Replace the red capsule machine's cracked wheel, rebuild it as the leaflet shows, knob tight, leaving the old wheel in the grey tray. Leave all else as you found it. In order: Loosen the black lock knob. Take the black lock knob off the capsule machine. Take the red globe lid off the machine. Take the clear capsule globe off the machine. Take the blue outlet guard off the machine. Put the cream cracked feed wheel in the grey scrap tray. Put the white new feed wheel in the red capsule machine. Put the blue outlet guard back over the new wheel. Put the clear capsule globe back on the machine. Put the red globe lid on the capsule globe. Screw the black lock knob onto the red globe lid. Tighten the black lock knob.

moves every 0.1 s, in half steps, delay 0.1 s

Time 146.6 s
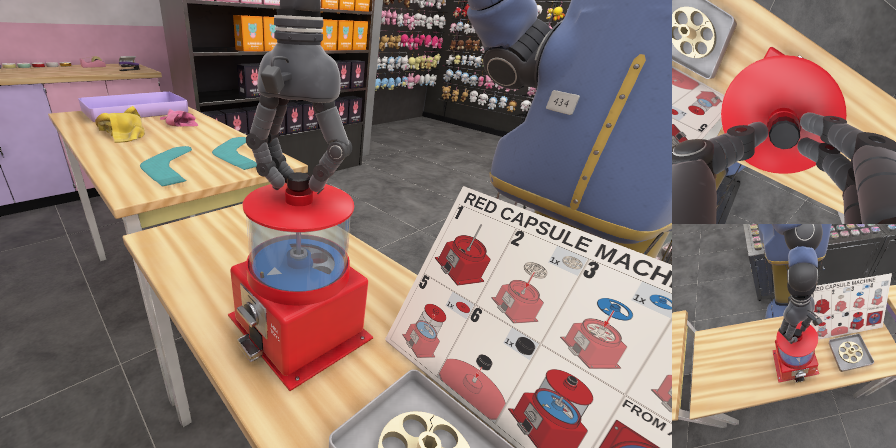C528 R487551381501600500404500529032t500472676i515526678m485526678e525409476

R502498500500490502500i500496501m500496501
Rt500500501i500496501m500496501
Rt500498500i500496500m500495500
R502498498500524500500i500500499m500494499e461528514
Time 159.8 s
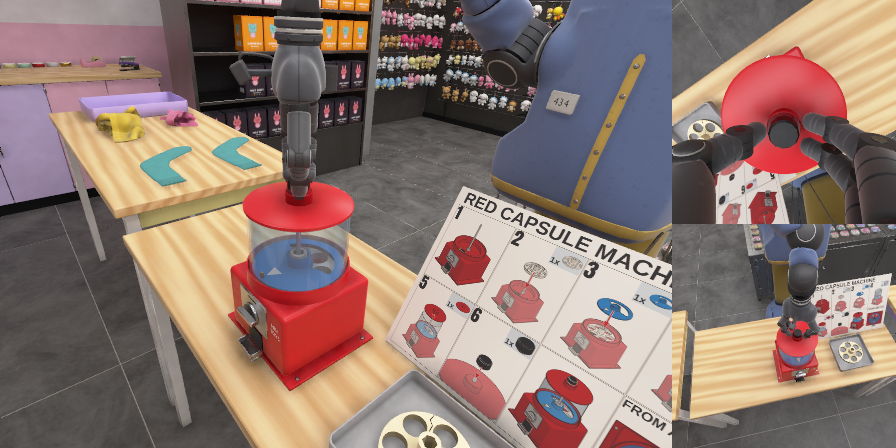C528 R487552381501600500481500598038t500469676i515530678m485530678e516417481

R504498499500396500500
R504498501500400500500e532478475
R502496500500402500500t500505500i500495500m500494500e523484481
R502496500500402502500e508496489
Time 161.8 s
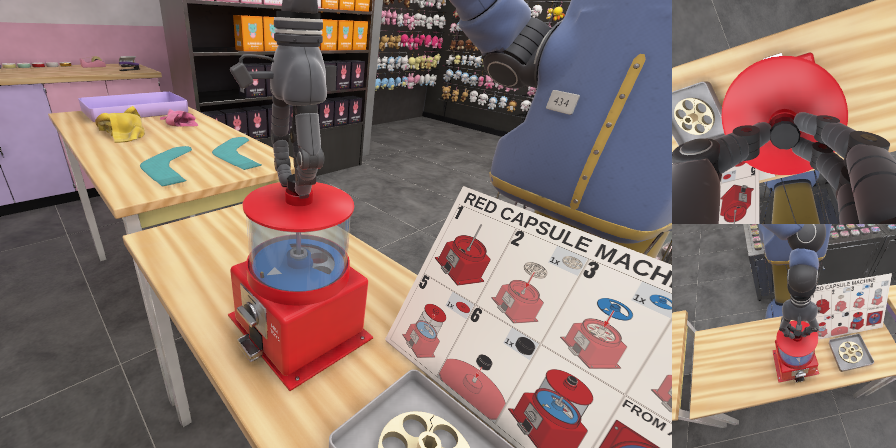C528 R487552381500600500474500597021t500476676i515520678m485520678e509423484

R504496501500602500500e475532504
R504496501500602500500
R504494501500602500500
R504494501500604500500
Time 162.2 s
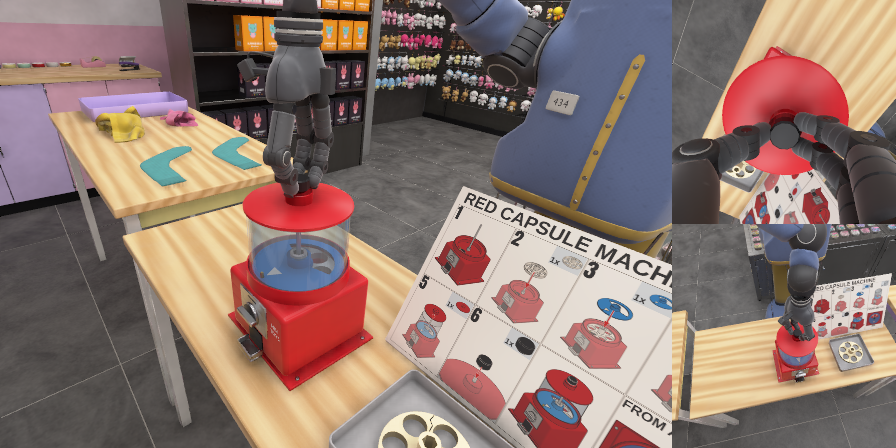C528 R487552381500600500546500589021t500476676i515520678m485519678e503430486

R504494501500604500500e477530502
R504494501500604500500
R504494501500600500500
R504494501500600500500e481530503
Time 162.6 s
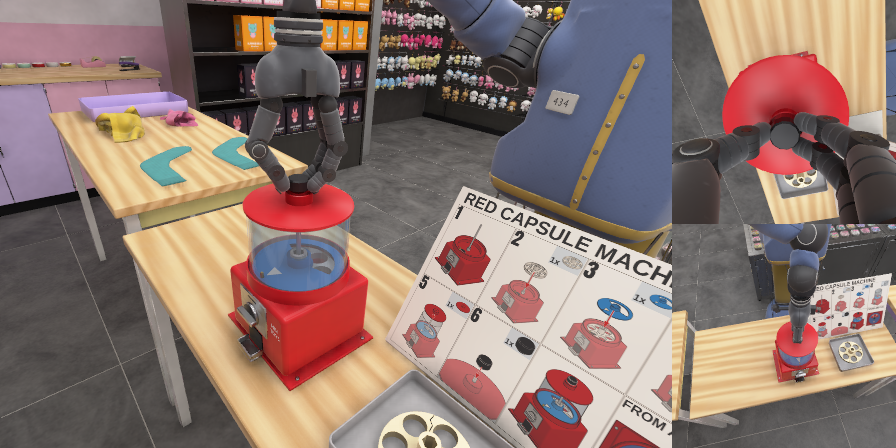C528 R487552381500600500595500533021t500476676i515520678m485520678e498436488

R506494501500604500500
R506494501500604500500e482528501
R504494499498602500500
R506494499498602500500e484526499
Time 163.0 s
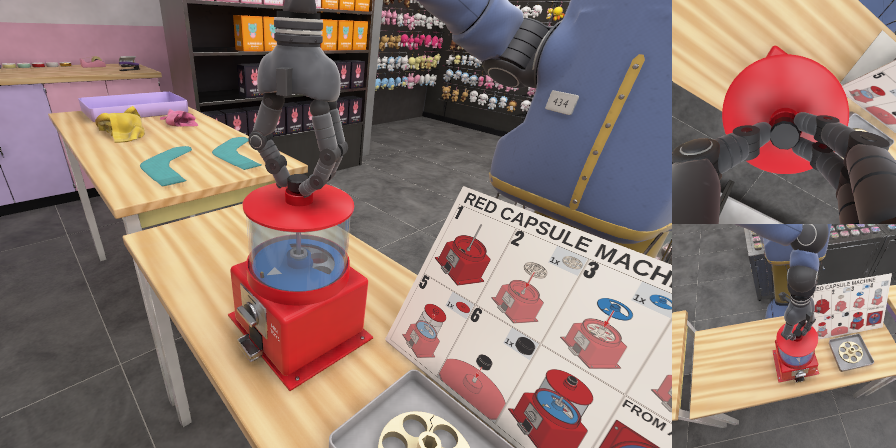C528 R487552381500600500591500459021t500476676i515520678m485520678e494442489

R504494499500602500500
R504494499500602500500
R504494499500602500500e486526498
R504494499498598500500e494514499
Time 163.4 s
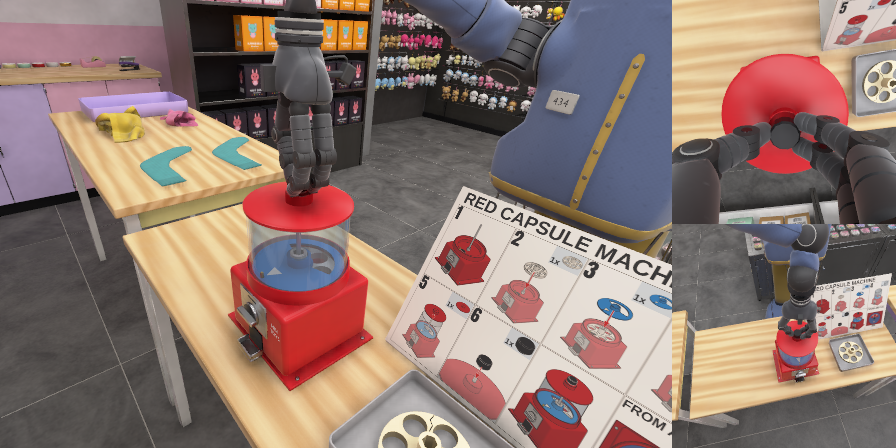C528 R487552381500600500540500408021t500476676i515520678m485520678e491447489

R504494499500592500500e513480496
R504494499500584500500e532448491
R505494497500574500500e536442490
R502494498498560500500e521466493
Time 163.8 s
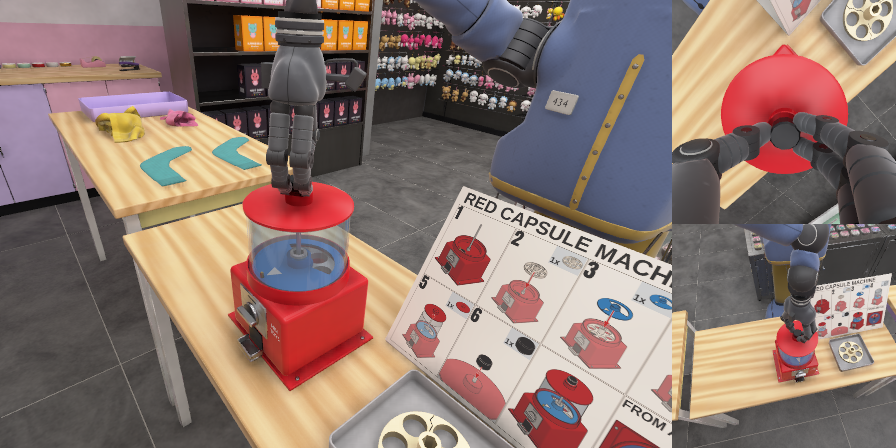C528 R487552381500600500478500402021t500476676i515519677m485520678e494443488

R502494498498538500500
Ri500482492m500474489
hold
hold
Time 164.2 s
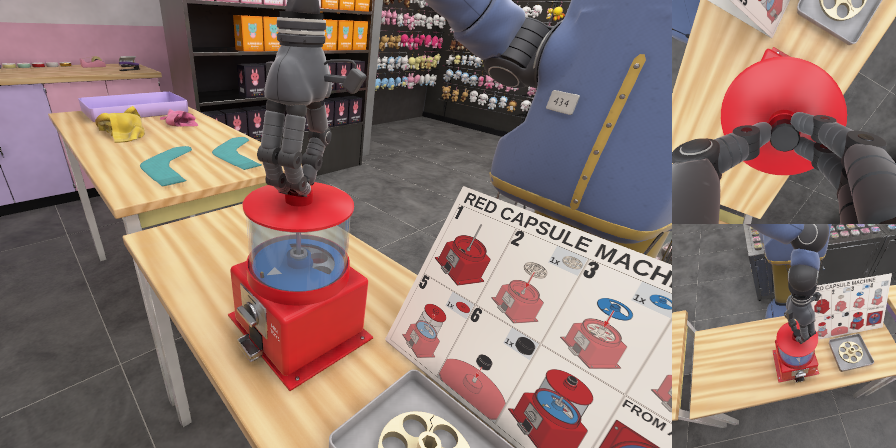C528 R488552381500600500458500409021t500476676i515517677m485522678e497438488

Rt500516494i500492496m500486495
Rt500499500i500499500m500499500
Rt500498500i500501500m500501500
Rt500498500i500503500m500502500
Rt500499500
hold
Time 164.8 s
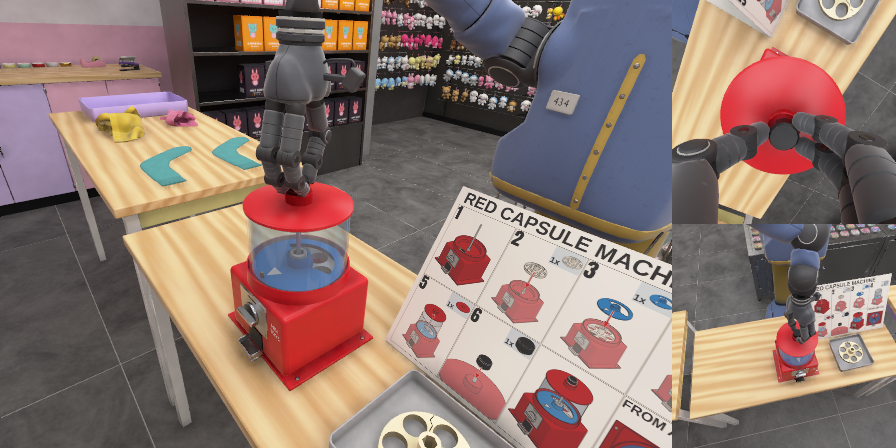C528 R487552381500600500457500410026t500473677i515519678m485523679e497438488

R502488500t500493500i500511500m500508500
R502470500t500492499i500513500
R502448500i500512500
R504428501t500499500i500505501e526460500
